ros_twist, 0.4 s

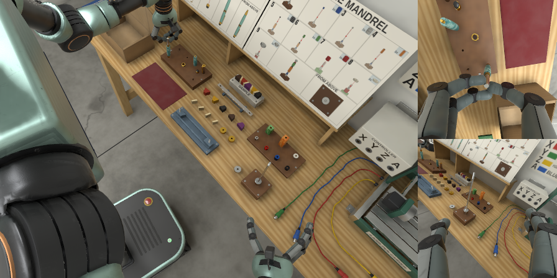R 408 -351 194, 75 55 -36, 66 -65 39, 126, tips 0 -75 146, 12 74 147, -12 74 147. L 509 431 108, 0 4 -100, -100 8 0, 0, tips 0 8 131, 12 -10 132, -12 1 128. Base. Camera 170 -336 927, 27 35 -90, 84 -54 4

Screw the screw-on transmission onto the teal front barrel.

right_twist: {linear: {x: 0.001, y: 0.000, z: 0.000}, angular: {x: 0.00, y: 0.00, z: 0.00}}
right_gripper: {position: 0.126}
right_thumb: {thumb_x: 0.000, thumb_y: 0.000, thumb_z: 0.000}
right_index: {index_x: 0.000, index_y: 0.000, index_z: 0.000}
right_middle: {middle_x: 0.000, middle_y: 0.000, middle_z: 0.000}
left_twist: {linear: {x: -0.004, y: -0.002, z: 0.013}, angular: {x: 0.00, y: 0.00, z: 0.65}}
left_gripper: {position: 0.000}
left_thumb: {thumb_x: 0.000, thumb_y: 0.000, thumb_z: 0.000}
left_index: {index_x: 0.000, index_y: 0.000, index_z: 0.000}
left_middle: {middle_x: 0.000, middle_y: 0.000, middle_z: 0.000}
cmd_vel: {linear: {x: 0.000, y: 0.000}, angular: {z: 0.000}}
